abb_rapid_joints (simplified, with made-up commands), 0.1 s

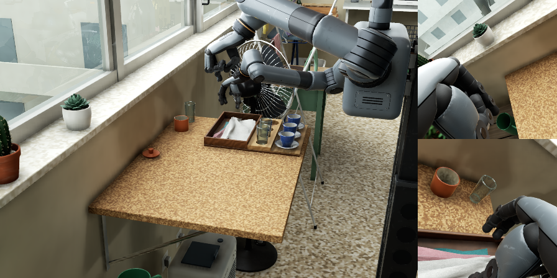R joints 17 41 -25 110 12 -89 65, 582 -288 126, -1 0 -100, 86 -51 -1, 62, tips 16 7 123, 27 86 124, 6 86 124, -13 40 67. L joints 106 116 -84 122 -90 76 -134, 459 313 410, 1 0 -100, -96 -27 -1, 0, tips 23 -44 81, 23 -47 124, 6 -44 75, -13 -40 67. Torso joints 791. Base. Camera 91 1617 794, 27 -88 -39, -96 -29 0
T_ROB_R: MoveAbsJ [17.5,40.8,-25.1,110.3,12.4,-89.2,64.7], v10, fine, tool0;
T_ROB_R: g_MoveTo 62.2;
T_ROB_R: Set_thumb [16.3,7.2,123.3];
T_ROB_R: Set_index [27.1,85.5,124.5];
T_ROB_R: Set_middle [5.6,86.3,124.3];
T_ROB_R: Set_ring [-13.1,40.3,66.7];
T_ROB_L: MoveAbsJ [106.5,115.9,-83.7,122.3,-90.1,75.7,-133.8], v10, fine, tool0;
T_ROB_L: g_MoveTo 0.0;
T_ROB_L: Set_thumb [23.1,-43.9,80.7];
T_ROB_L: Set_index [23.5,-47.1,123.8];
T_ROB_L: Set_middle [5.6,-44.1,75.1];
T_ROB_L: Set_ring [-13.1,-40.3,67.2];
Set_torso [790.9];
Set_base [0.0,0.0,0.0];

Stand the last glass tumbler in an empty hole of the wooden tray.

T_ROB_R: MoveAbsJ [23.3,39.7,-25.3,100.6,14.0,-85.0,62.2], v400, fine, tool0;
T_ROB_R: Set_thumb [16.5,6.7,123.3];
T_ROB_R: Set_index [27.2,85.1,124.3];
T_ROB_R: Set_middle [5.6,86.0,124.3];
T_ROB_R: Set_ring [-13.1,40.3,66.8];
T_ROB_L: MoveAbsJ [106.5,115.9,-83.7,122.2,-90.1,75.7,-133.9], v10, fine, tool0;
T_ROB_L: Set_thumb [23.1,-44.1,80.8];
T_ROB_L: Set_index [23.5,-46.7,124.0];
T_ROB_L: Set_middle [5.6,-44.0,75.8];
T_ROB_L: Set_ring [-12.8,-39.8,68.0];
